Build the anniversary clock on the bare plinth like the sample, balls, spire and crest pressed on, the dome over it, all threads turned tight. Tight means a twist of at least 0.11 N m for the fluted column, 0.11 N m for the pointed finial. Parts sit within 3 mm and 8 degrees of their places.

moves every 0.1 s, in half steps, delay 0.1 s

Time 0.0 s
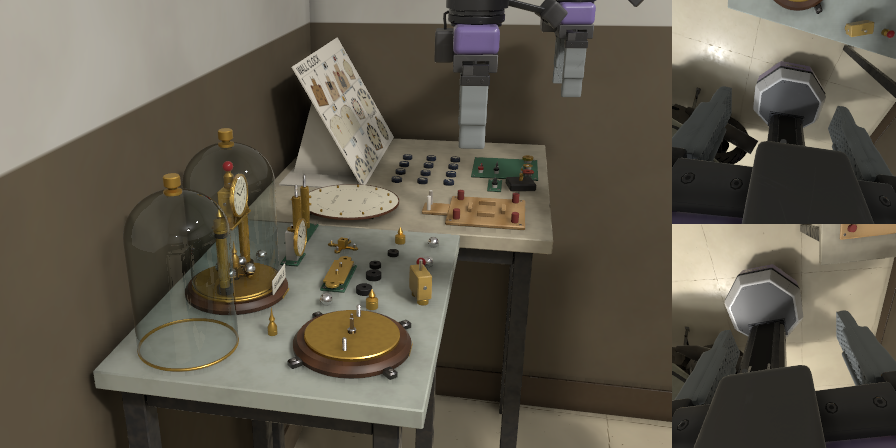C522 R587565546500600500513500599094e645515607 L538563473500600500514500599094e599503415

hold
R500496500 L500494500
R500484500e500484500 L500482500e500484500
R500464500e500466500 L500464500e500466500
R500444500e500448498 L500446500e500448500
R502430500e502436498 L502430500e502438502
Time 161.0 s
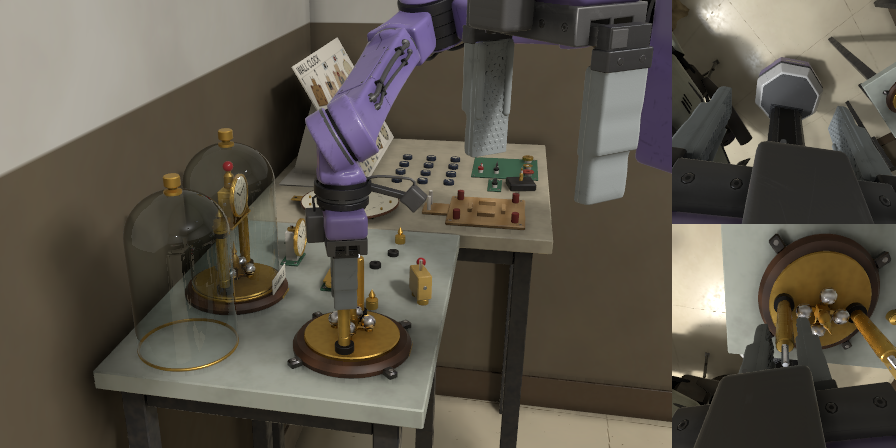C522 R499616466500600500489500599025e533536539 L530538360500600500455500589094e612478347

R500500502500340500500
R500500500500340500500
R500500500500340500500e502508502
R500500498500340500500
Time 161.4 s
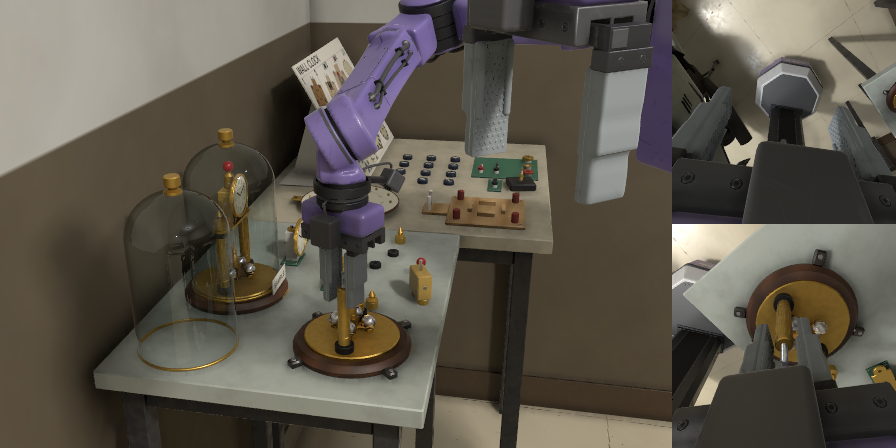C522 R499615466500600500414500550025e534536539 L530538361500600500455500589094e612478347

R500500500500340502500
R500500500500340502500
R502500500500342502500e502504502
R502500500500350500500
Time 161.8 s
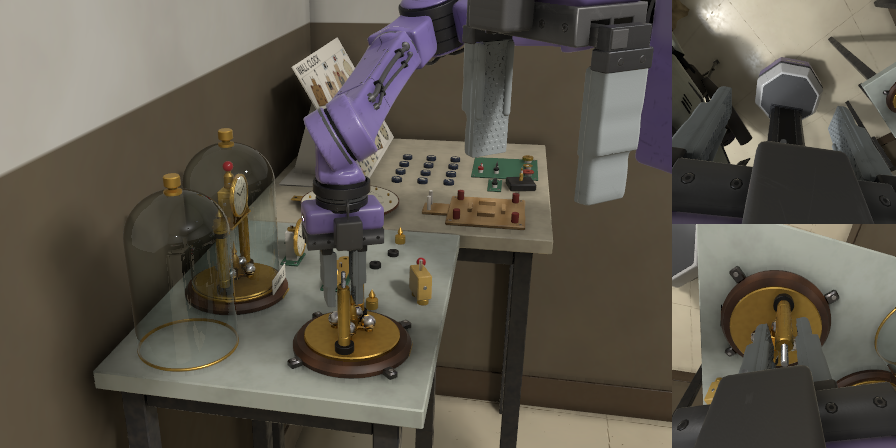C522 R499615466500600499405500470025e534537539 L530538360500600500455500589094e612478347

R502500500500388500500
R500498500500432500500
hold
R500498500500490500475
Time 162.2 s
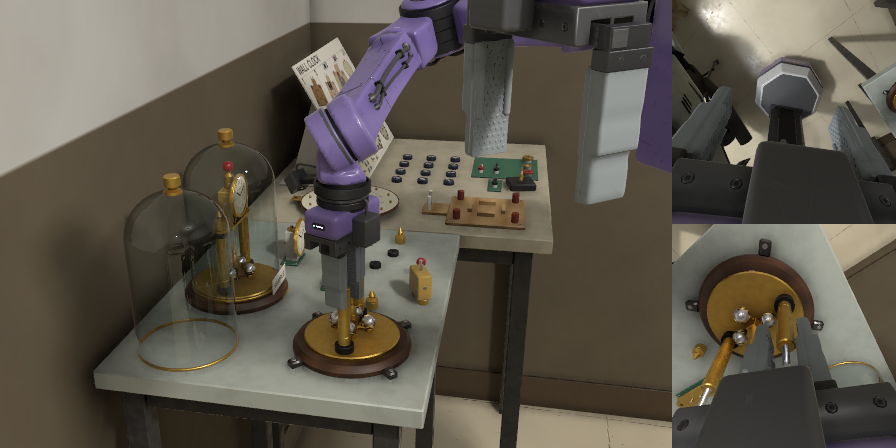C522 R499615466500600500443500418025e534538540 L530538360500600500455500589094e612478347

R500500500
hold
hold
hold
R500498500
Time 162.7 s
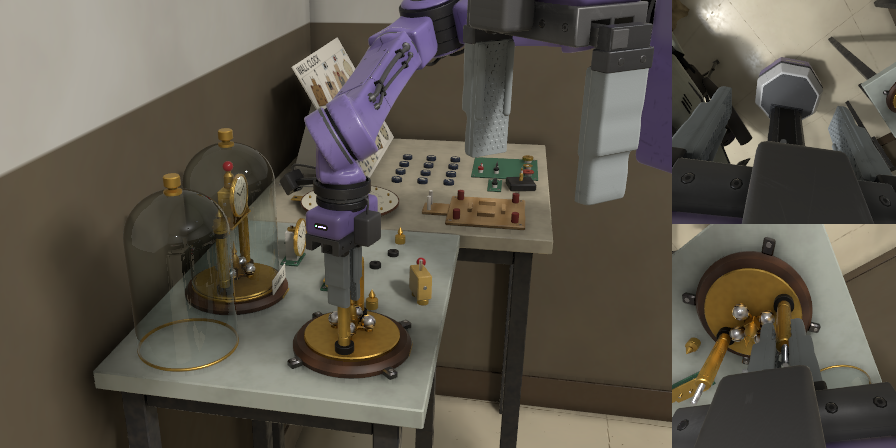C522 R499615466500600499447500415014e534538539 L530538360500600500455500589094e612478347

R500496500500508500500
R500496500500546500500
R500496500500592500500e500498500
R500496502500630500500
R500496502500650500500e500498500
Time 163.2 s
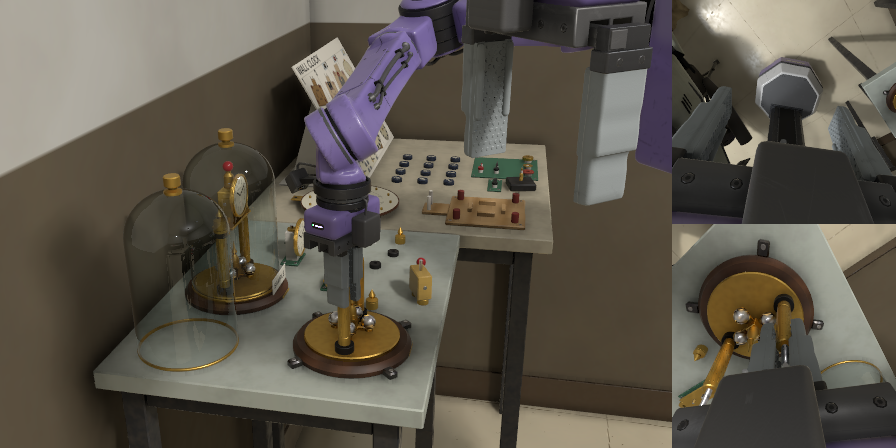C522 R499615466500600499434500425014e534537540 L530538360500600500455500589094e612478347

R500496502500656500500
R500496502500658500500
R500494502500658500500e500498500
R500494502500660500500
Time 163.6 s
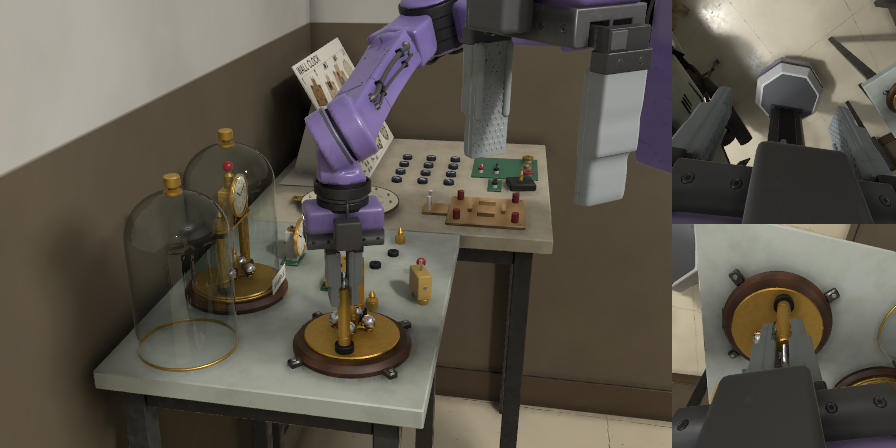C522 R499615466500600500400500495014e534537539 L530538360500600500455500589094e612478347

R502494502500660500500
R502494502500660500500
R502494502500660500500e498492498
R502494502500660500500
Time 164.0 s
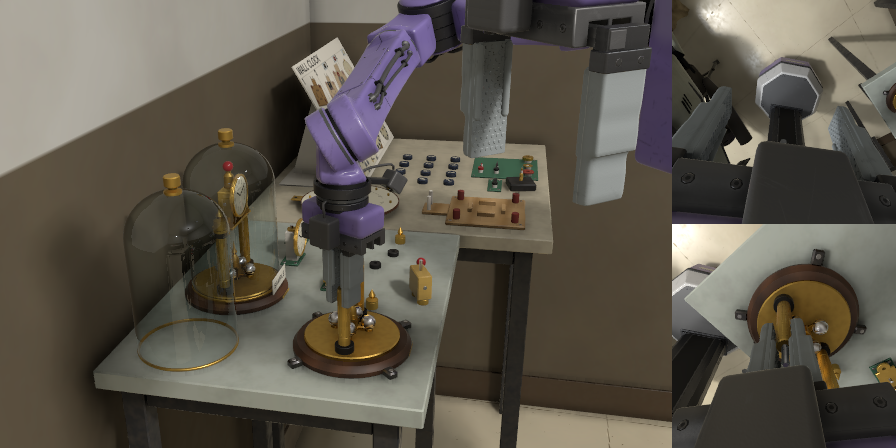C522 R499615466500600500429500570014e533536539 L529538360500600500455500589094e612478347

R502494502500658500500e500498500
R502494502500658500500
R502494500500660500500
R500494500500662500500
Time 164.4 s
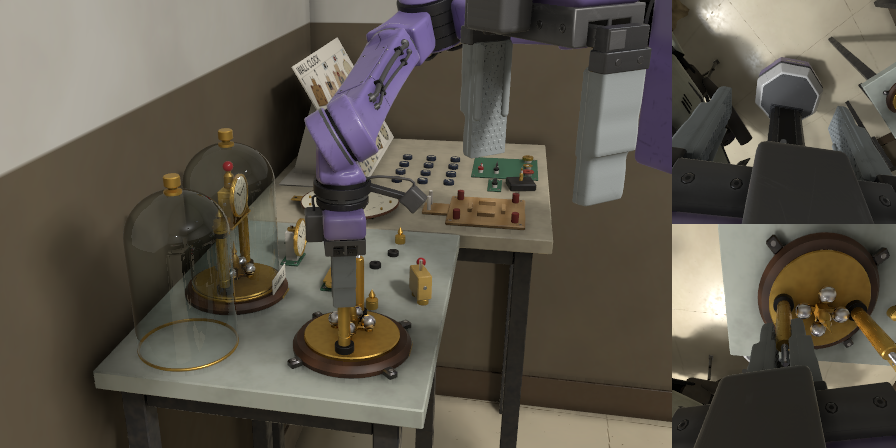C522 R499615466500600500503500600015e533536539 L529538360500600500455500589094e612478347

R500496500500662500500e500498500
R502496500500654500500
R502496502500614500500
R502496502500570500500
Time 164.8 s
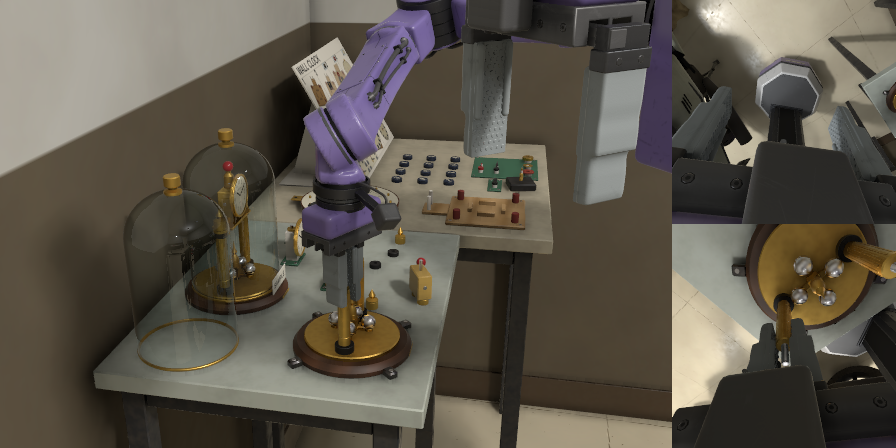C522 R499615466500600500576500565015e533535539 L530538361500600500455500589094e612478347

hold
hold
hold
hold
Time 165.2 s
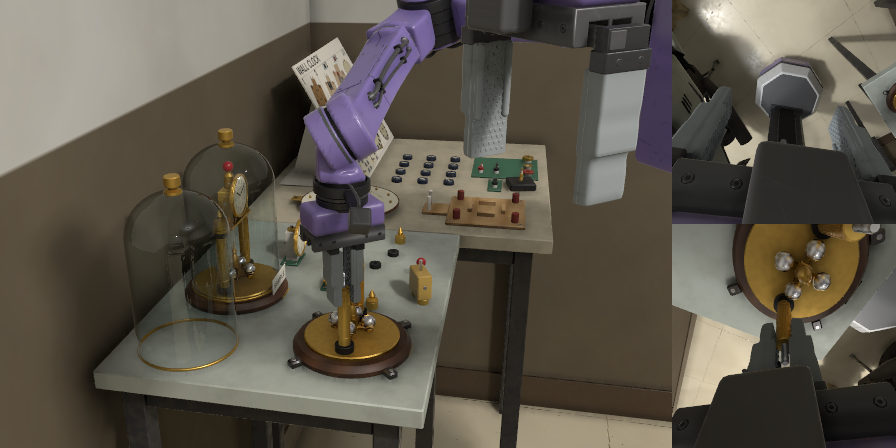C522 R499615466500600500592500540015e533535539 L530538360500600500455500589094e612478347

R502498500500500500510
hold
hold
R500500500
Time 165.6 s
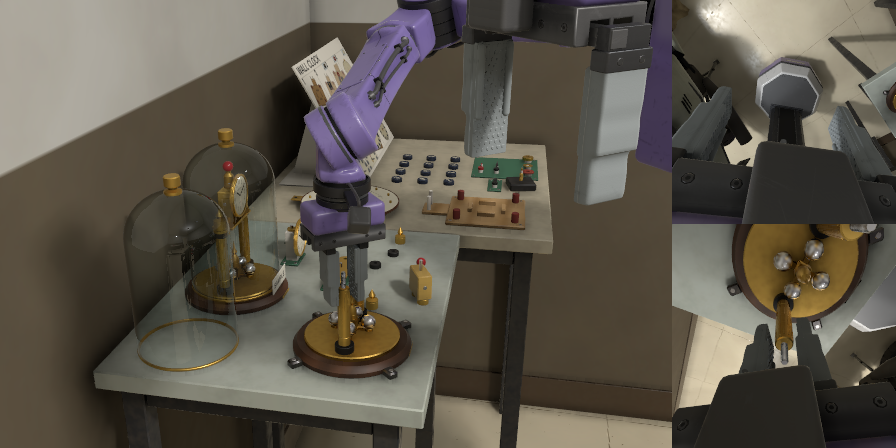C522 R499615466500600500592500540025e533534539 L530538360500600500455500589094e612478347

hold
hold
R500474500
R500448500
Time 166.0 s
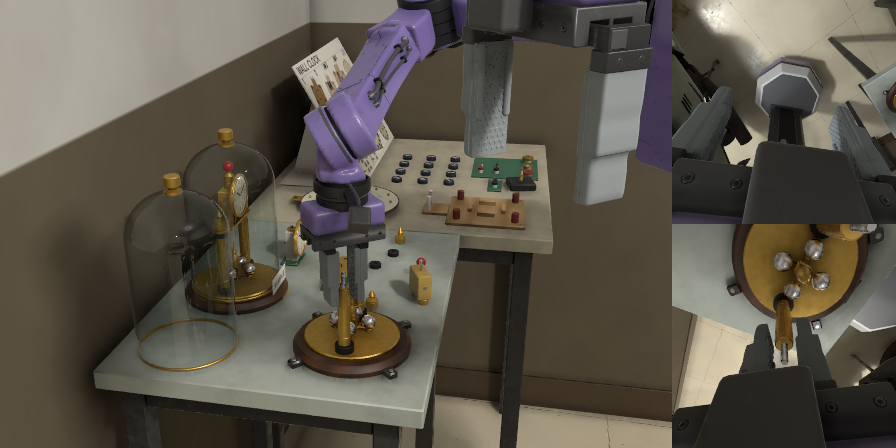C522 R499615466500600500592500540025e533534539 L530538360500600500455500589094e612478347

R500414502500498500500
R502396508500494500500
R506402526500486500500
R509426552500480500508
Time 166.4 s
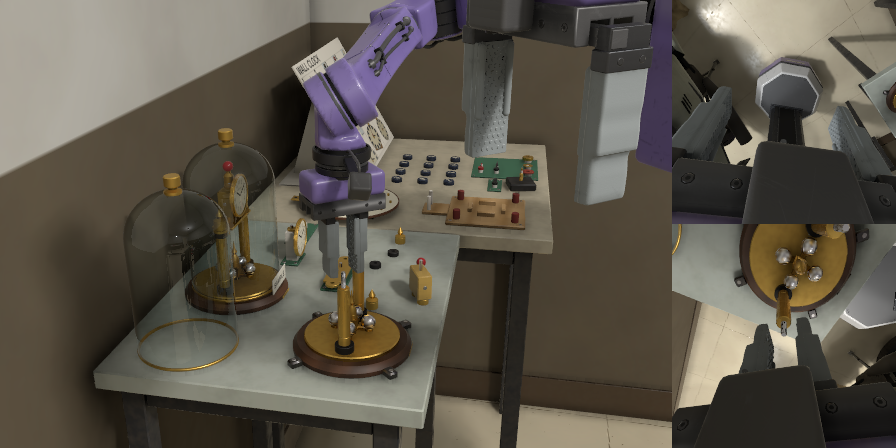C522 R499603467500600500591500541025e534532541 L530538360500600500455500589094e612478347

R515464585502476500500
R521498615502474500500
R524520635502472500500
R527532647500472498500
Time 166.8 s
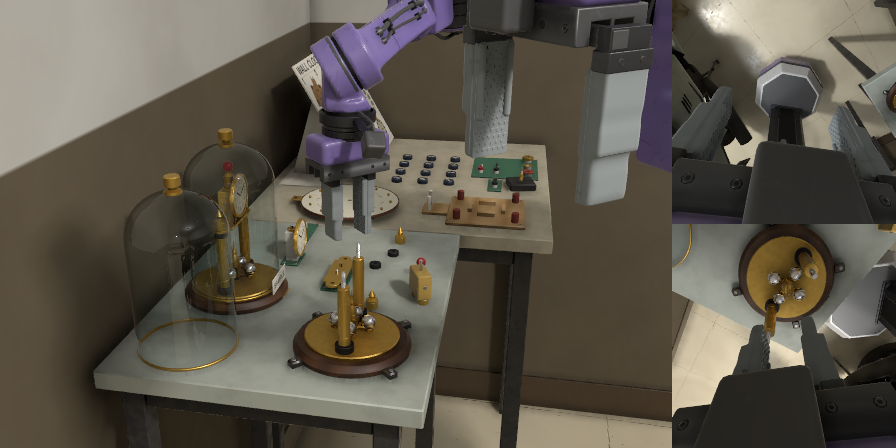C522 R501597479500600500585500552033e542530549 L530538360500600500455500589094e612478347

R527534651500472498500
R527536651500472498500
R527536651502470500500e619506553
R527536651502470500500e615500541
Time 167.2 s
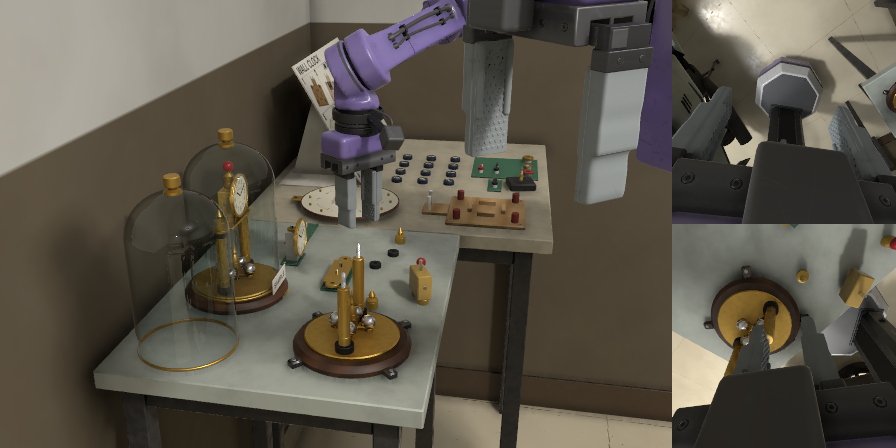C522 R505602502500600499577500564033e560532561 L530538361500600500455500589094e612478347

R527540653502470500500e610500532
R525544649502470500500
R524560641500468500500
R521580627500466500500
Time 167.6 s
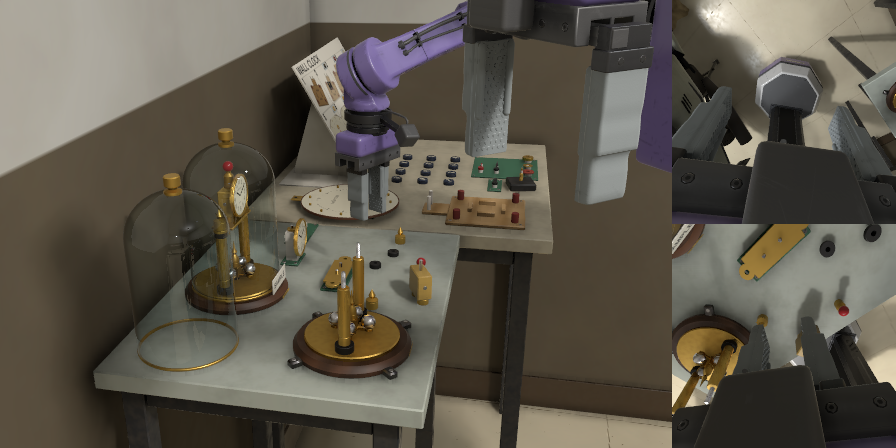C522 R509608525500600500566500575033e577533567 L530538361500600500455500589094e612478347

R518602601500466500500
R512616573502468500500
R509610546502474500500
R505592524502480500500
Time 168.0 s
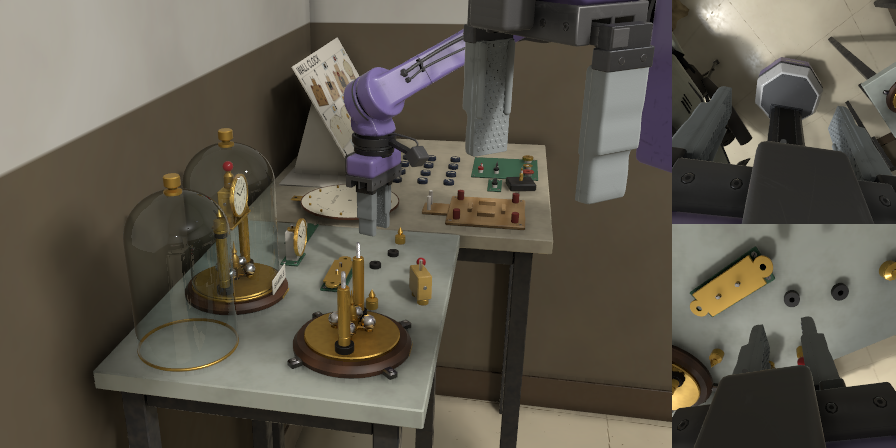C522 R512623540500600500552500585033e584534568 L530538361500600500455500589094e612478347

R503560510
hold
hold
hold
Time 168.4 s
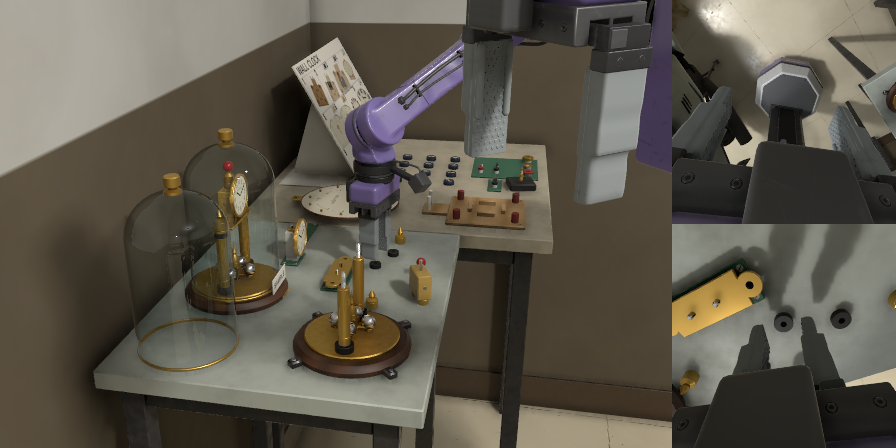C522 R512633542501600500546500589033e580535567 L530538361500600500455500589094e612478347

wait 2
R500512500
R500524500
R500532500
R500530498
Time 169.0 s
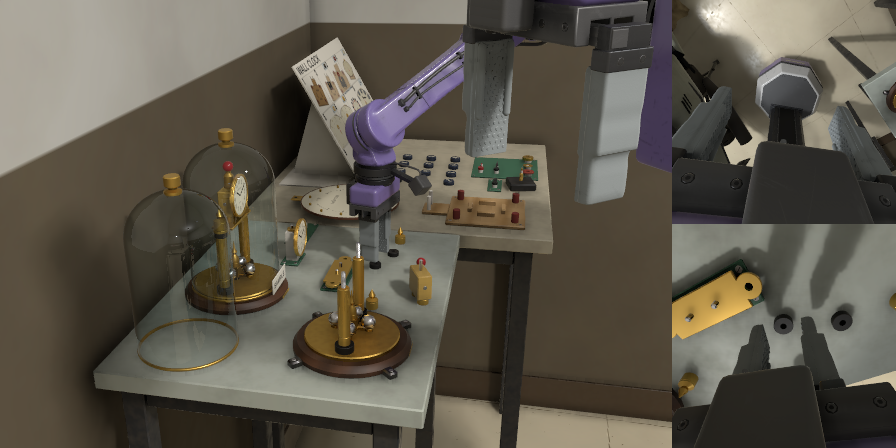C522 R512634542500600500546499589033e579535567 L530538361500600500455500589094e612478347

R500520500
R500512500
hold
R500502500500500502467
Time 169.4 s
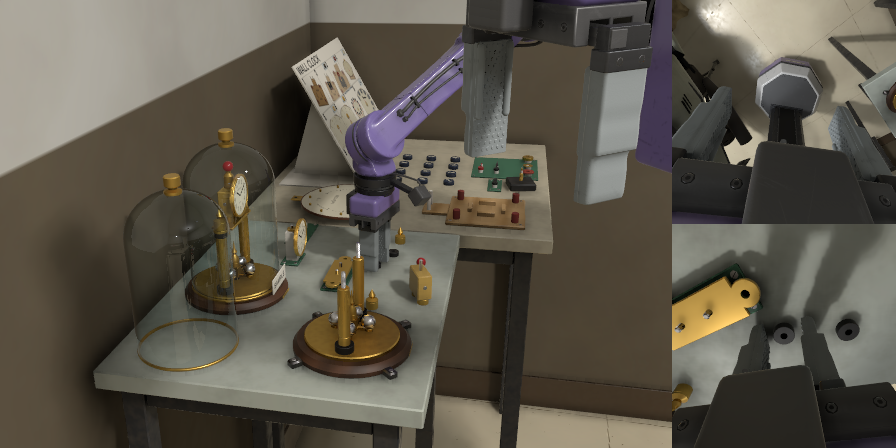C522 R512638542500600500546500589033e577535566 L530538361500600500455500589094e612478347

R500500500
hold
hold
hold
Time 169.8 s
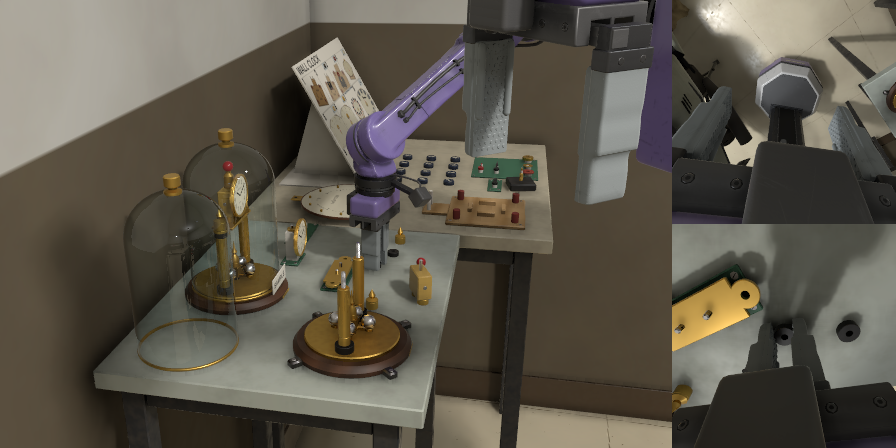C522 R512638542500600500546500589018e577535566 L530538361500600500455500589094e612478347

hold
R500476498
R500448494
R497414480
R496390460
R492388428
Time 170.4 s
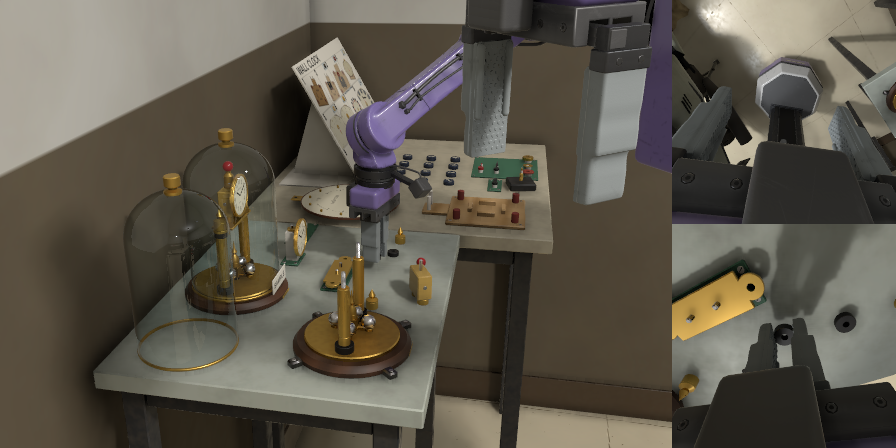C522 R512633541499600500546500589018e580535567 L530538361500600500455500589094e612478347

R486394401
R483410379
R480420365
R480428359
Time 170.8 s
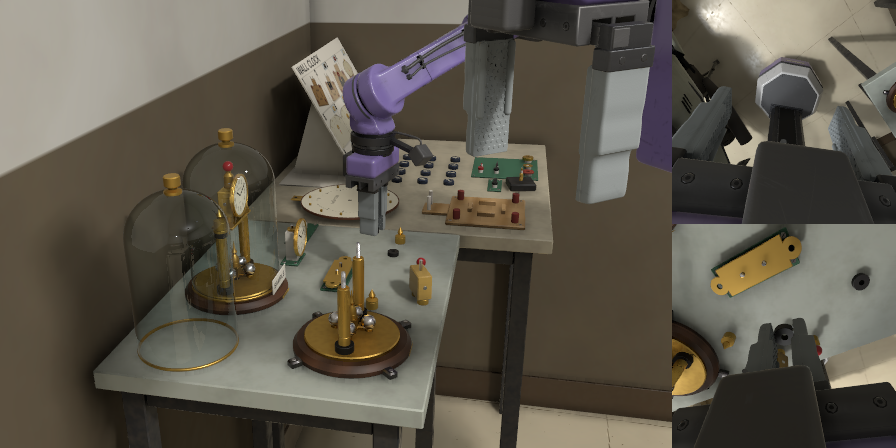C522 R510616529499600500546500589018e580533567 L530538361500600500455500589094e612478347

R480430357
R480432359
R480436363
R483450381
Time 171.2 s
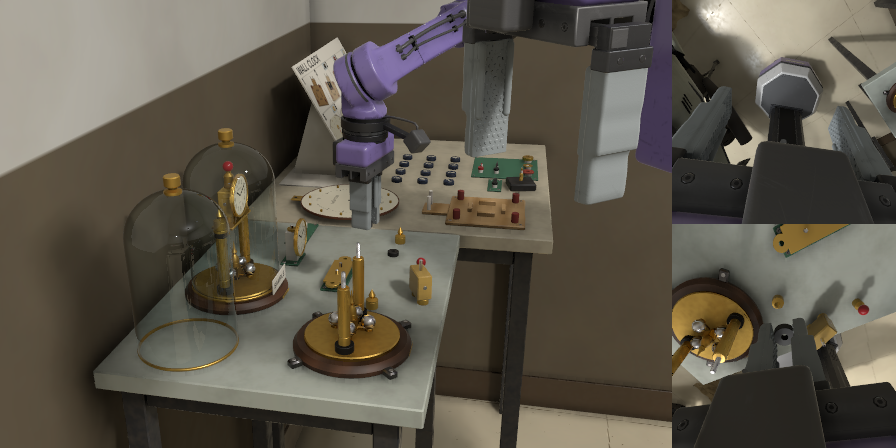C522 R507607510500600501546500589018e566532564 L530538361500600500455500589094e612478347

R486470403
R490500436
R496526462
R499530484
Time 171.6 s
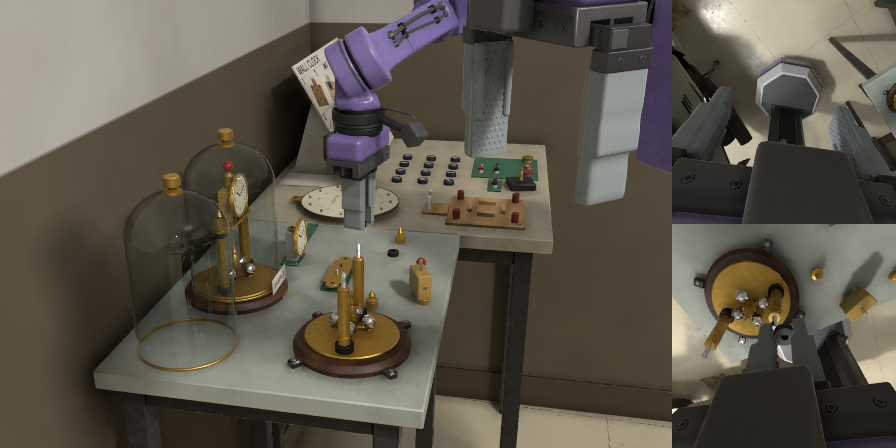C522 R504600491500600501546499589018e554532558 L530538360500600500455500589094e612478347

hold
hold
hold
hold
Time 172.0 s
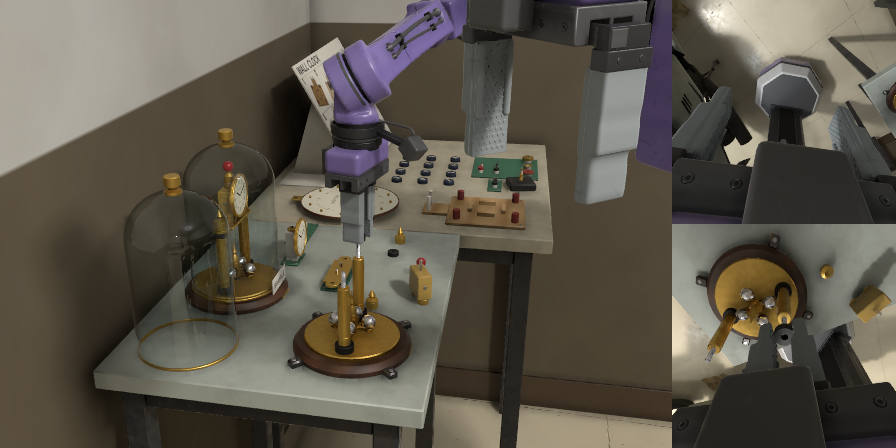C522 R504603489500600500546500589018e552532556 L530538361500600500455500589094e612478347

R500504500
R500508500
R500512500
R500514500
hold
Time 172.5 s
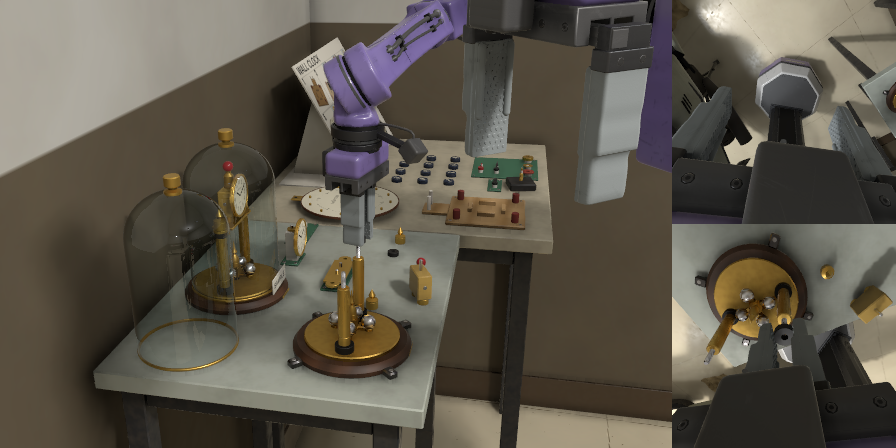C522 R504604489500600500546500589018e551532556 L530538361500600500455500589094e612478347

hold
hold
R500502502
hold
hold
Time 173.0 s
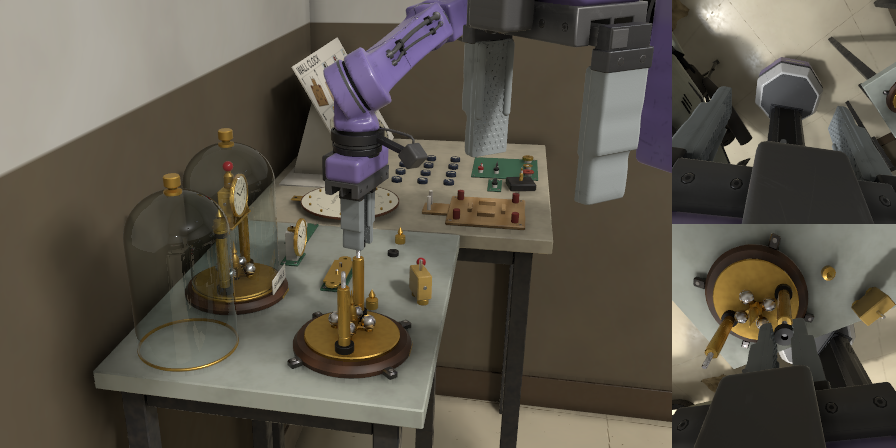C522 R504606489500600500546500589018e551532556 L530538360500600500455500589094e612478347

R500512500
R500522500
R500528498
R500524498500500500510
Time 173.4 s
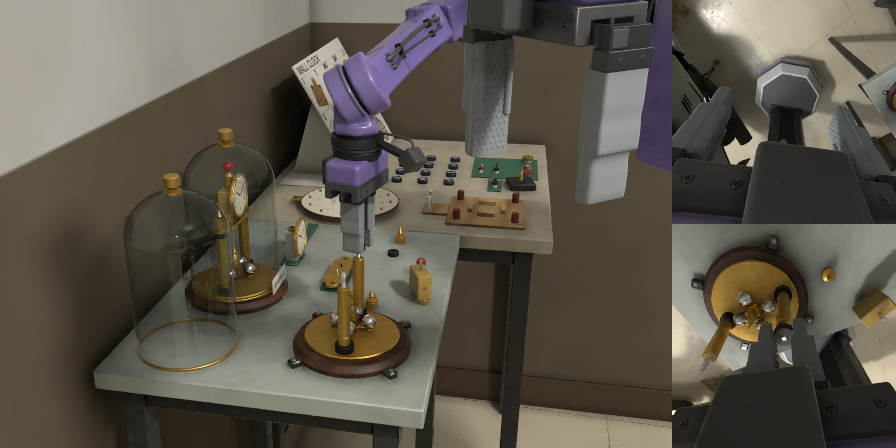C522 R504608489500600500546500589018e551532556 L530538360500600500455500589094e612478347

hold
hold
R500502500
hold
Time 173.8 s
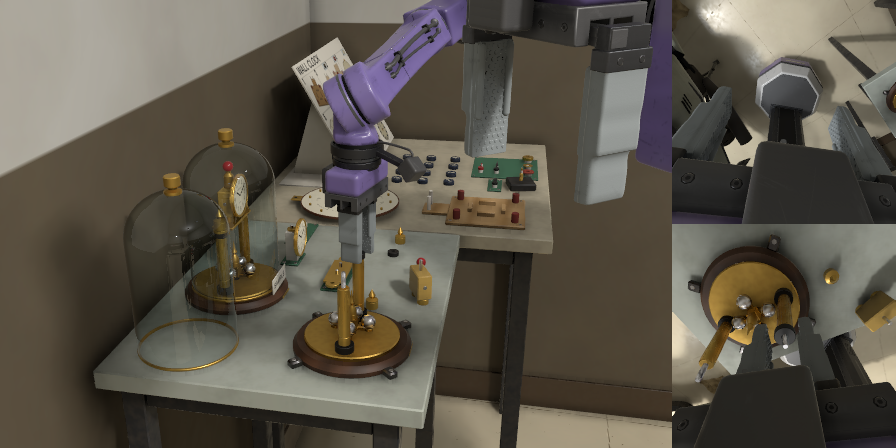C522 R504610489500600500546500589028e550532555 L530538360500600500455500589094e612478347

hold
R500478500
R502456502
R503432510
R507426522
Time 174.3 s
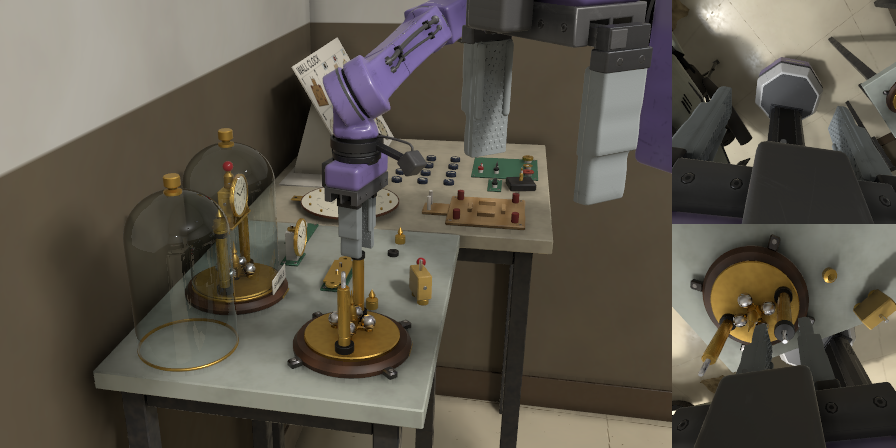C522 R504607489500600500546500589028e551532556 L530538361500600500455500589094e612478347

R513444545
R518472569500500500505
R524504597
R529528619
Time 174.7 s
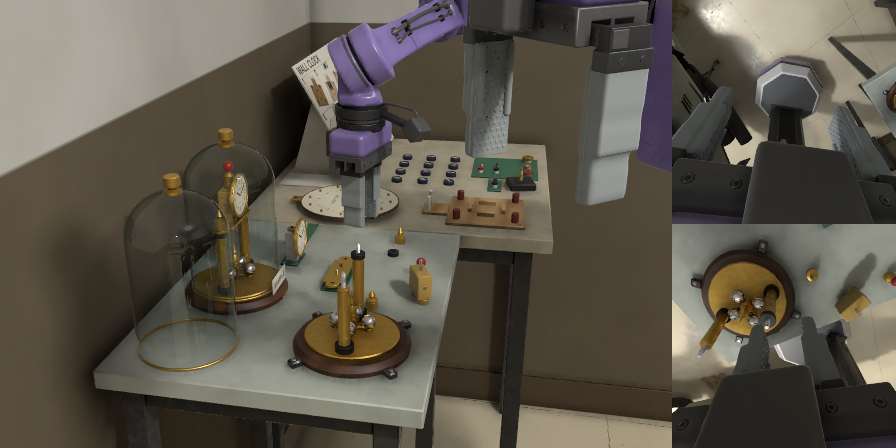C522 R506599496499600500546500589033e557532560 L530538360500600500455500589094e612478347

R534542630
R536546636
R536548636
R534548636
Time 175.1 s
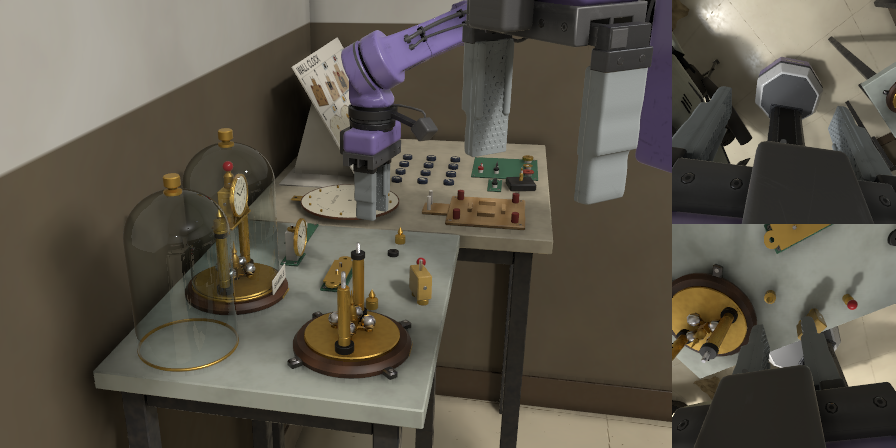C522 R510604515499600500546500589033e573534566 L530538361500600500455500589094e612478347

R534548638
R534548636
R534556634
R533566626
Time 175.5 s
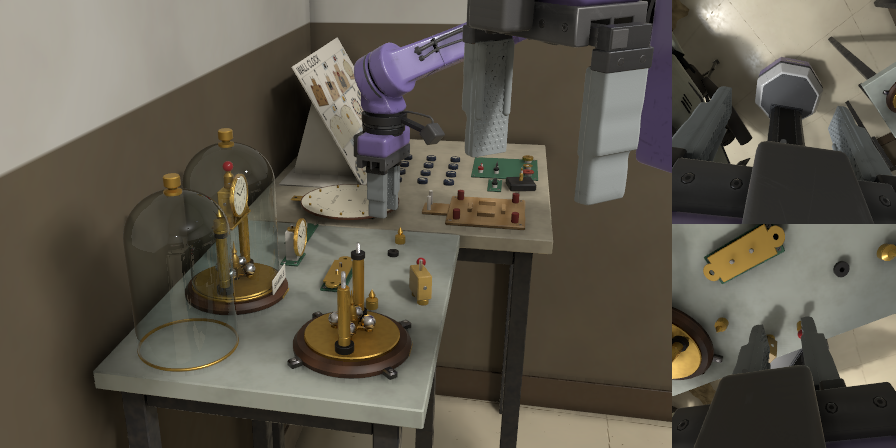C522 R516612536500600500546500589033e589535568 L530538360500600500455500589094e612478347

R528584605e536522496
R521598579e516524497
R513596549e494528496
R508582526
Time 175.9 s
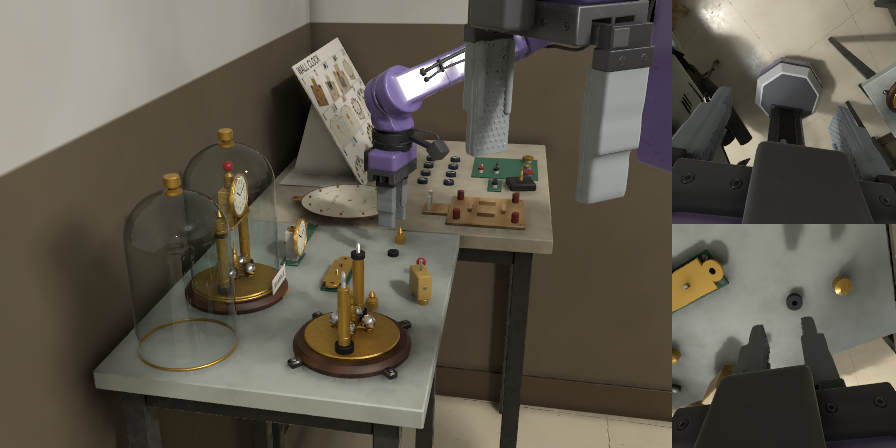C522 R520624552500600500546500589033e596538567 L530538361500600500455500589094e612478347

R503554510
hold
R502510502500500500500
hold
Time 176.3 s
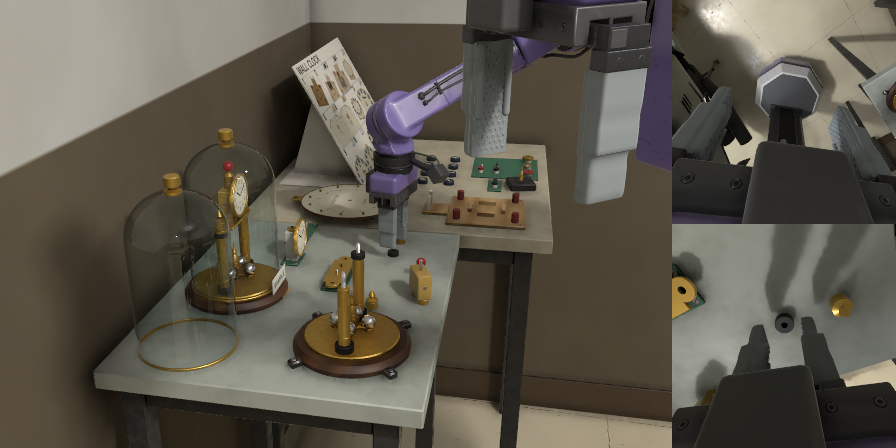C522 R520633554500600500546500589033e594540567 L530538361500600500455500589094e612478347

R500500500
hold
hold
R500510498
R500522498
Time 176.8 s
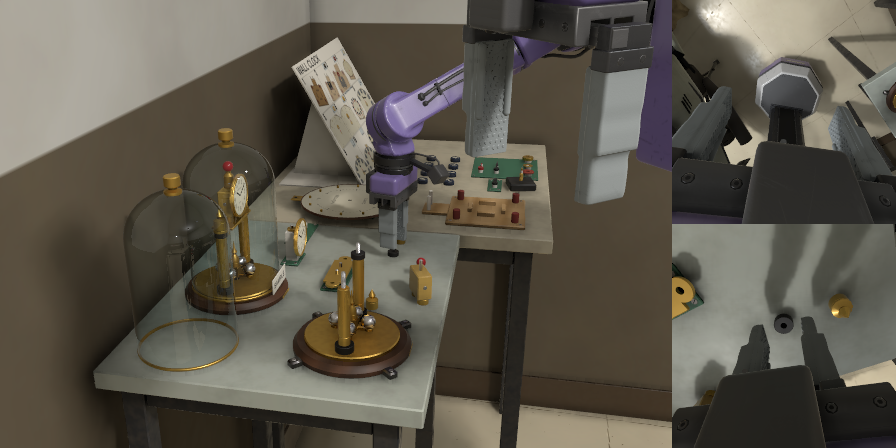C522 R520633554500600500546500589033e594540567 L530538361500600500455500589094e612478347

R500530498
R500530500
hold
hold
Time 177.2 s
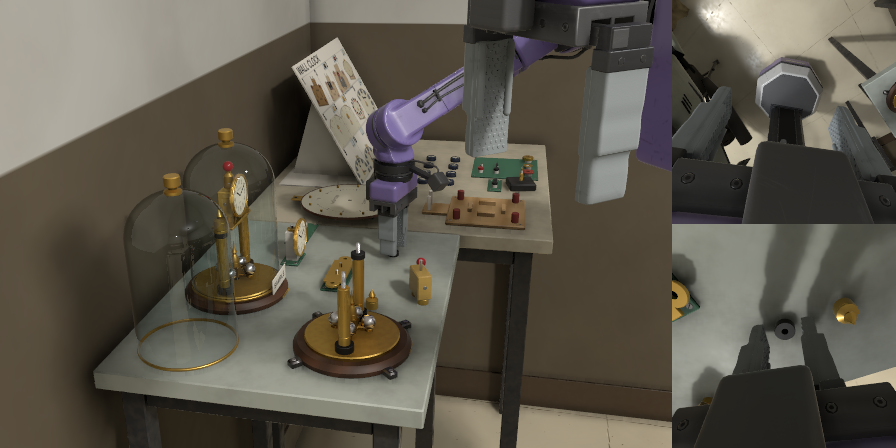C522 R520637554500600500546500589033e592541567 L530538361500600500455500589094e612478347

R500504500
R500502500500500500467
hold
R500500500
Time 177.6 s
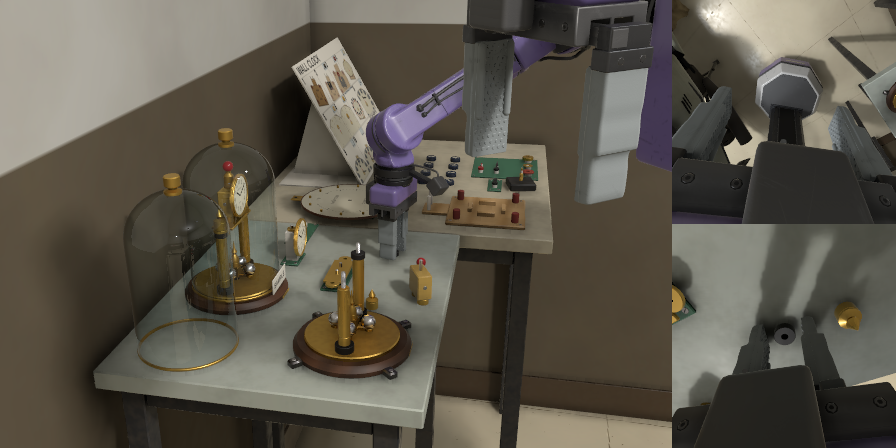C522 R520638554500600500546500589028e592541567 L530538361500600500455500589094e612478347

hold
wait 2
R500476498
R500450494
R495416478e526482502
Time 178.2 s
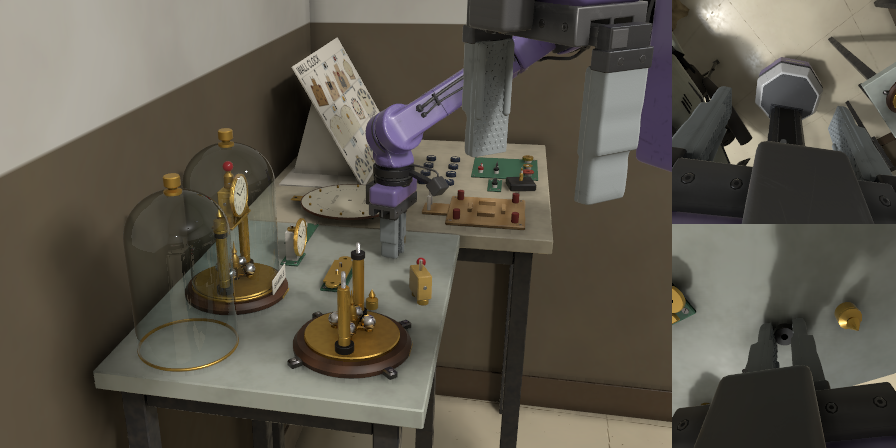C522 R520638554500600500546500589018e592541567 L530538361500600500455500589094e612478347

R492396458e522480503
R484394425e498482502
R476406395e468482502
R470426372e442484501
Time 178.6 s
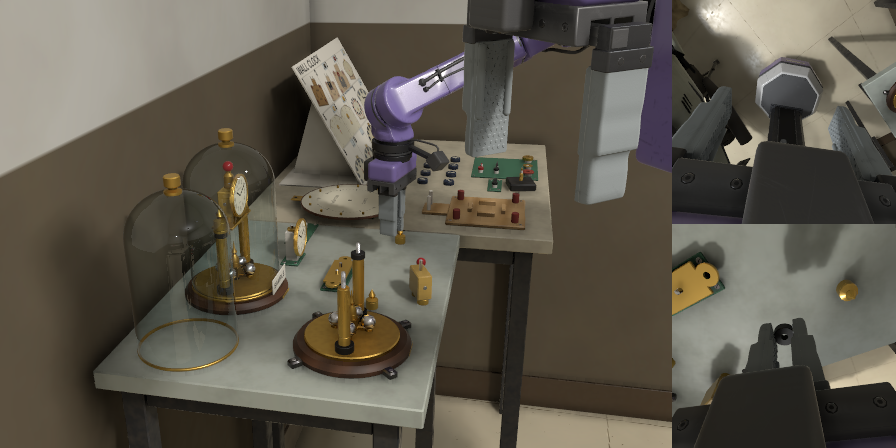C522 R519624549499600500546500589018e595538567 L530538361500600500455500589094e612478347

R466440360
R465448354
R465450352
R467450352
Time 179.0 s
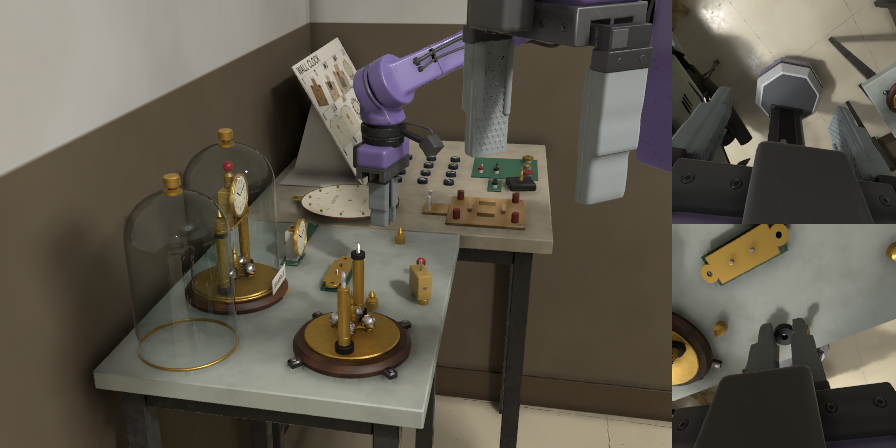C522 R514614529500600500546500589018e585536568 L530538361500600500455500589094e612478347

R467450352
R467450352
R465450352
R465450352
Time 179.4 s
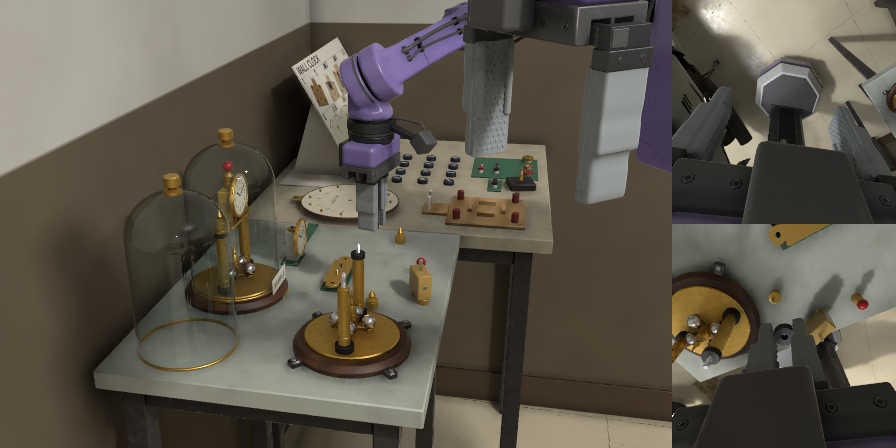C522 R509606507500600500546500589018e568534564 L530538361500600500455500589094e612478347

R465450352
R467452354
R468458360
R473480379
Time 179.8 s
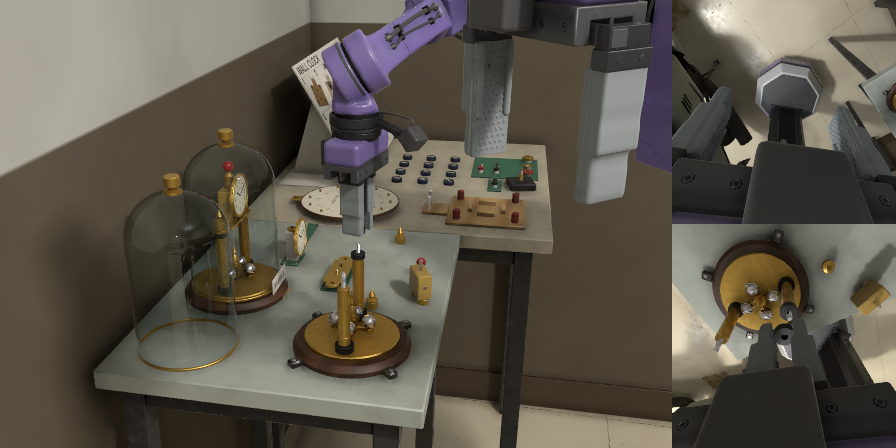C522 R503599485500600500546499589018e548531554 L530538361500600500455500589094e612478347

R478506405
R486534439
R492550466
R497546486
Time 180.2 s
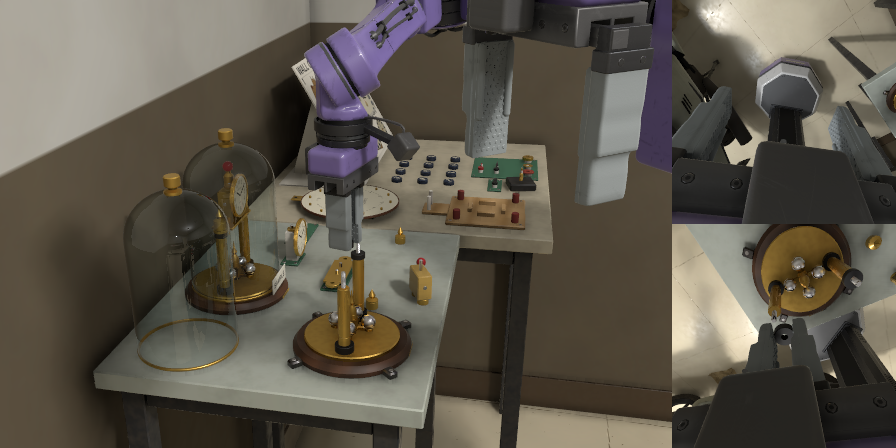C522 R500597469500600501546499589018e536528542 L530538360500600500455500589094e612478347

hold
hold
hold
hold
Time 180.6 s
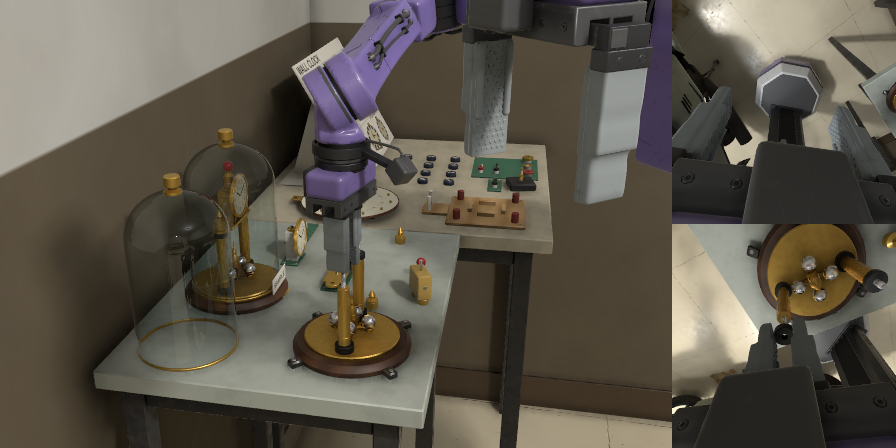C522 R499603466500600500546500589018e534529540 L530538361500600500455500589094e612478347

hold
R500504502
R498508502
R498512502
R500512500
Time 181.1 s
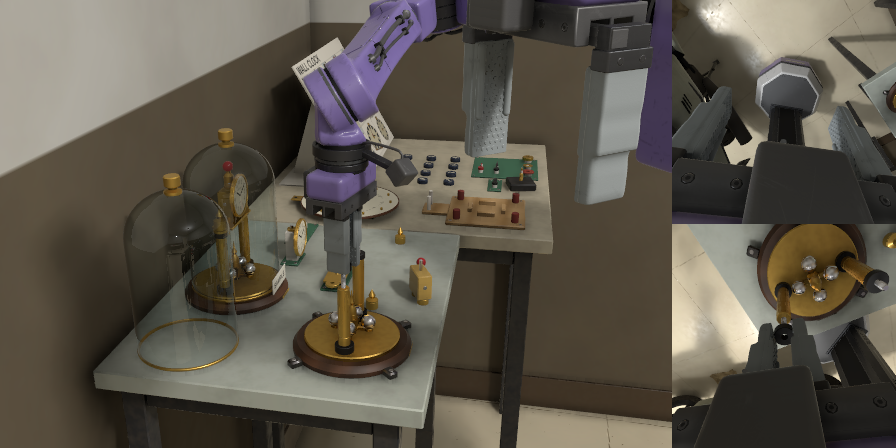C522 R499604466500600500546500589018e534529540 L530538361500600500455500589094e612478347

R500510500
hold
R500502500
hold
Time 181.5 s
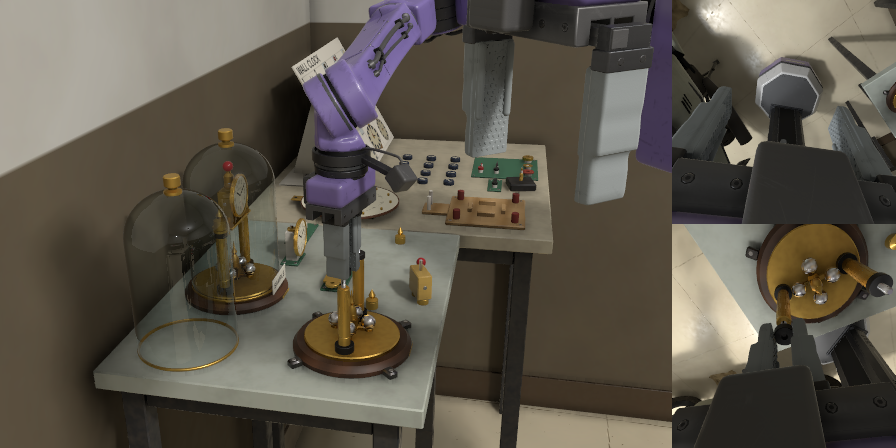C522 R499605466500600500546500589018e534529540 L530538360500600500455500589094e612478347

hold
R500512500
R500522500
R500528500
R500524500500500500511
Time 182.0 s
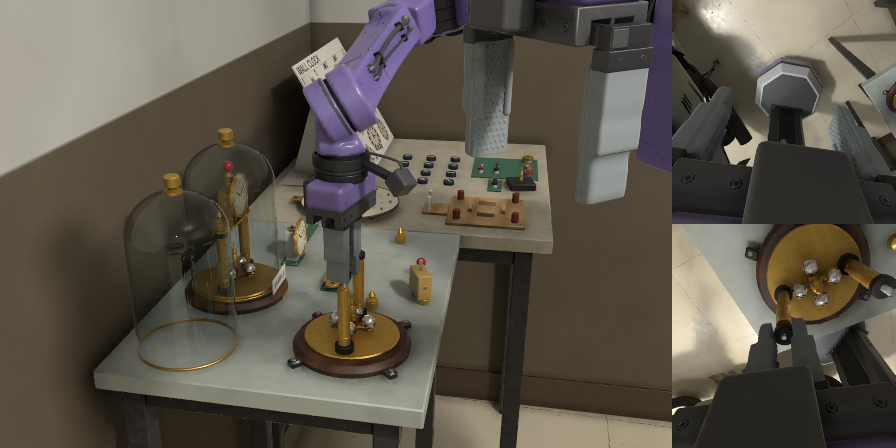C522 R499607466500600500546500589018e533530540 L530538360500600500455500589094e612478347

R500516500
hold
hold
hold
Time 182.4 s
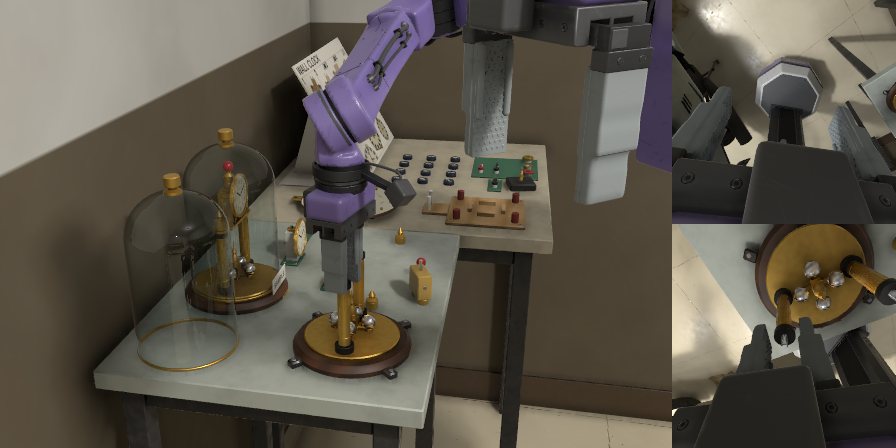C522 R499610466500600500546500589029e533530539 L530538360500600500455500589094e612478347

hold
R500474500500498500500
R500448502500494500500e507494510
R501420510500474500500
R501410520500452500519
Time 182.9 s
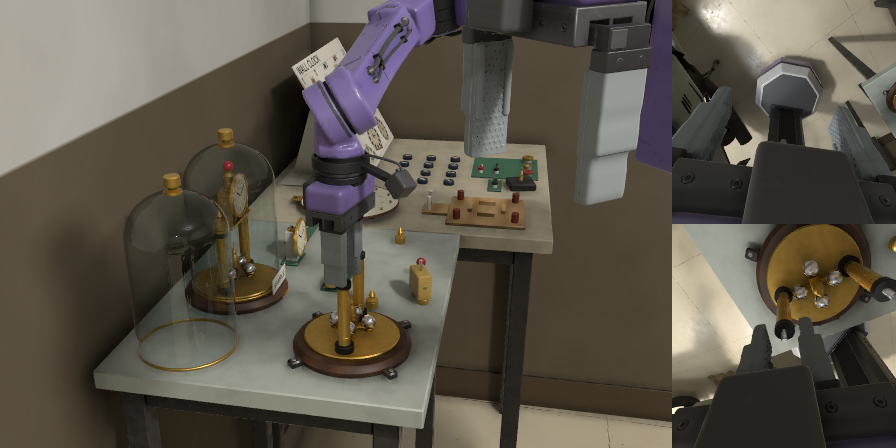C522 R499606466500600500545500589029e533530540 L530538360500600500455500589094e612478347

R501422544500432500500
R498446566500422500500
R498484594500418500500
R495516617502418500500
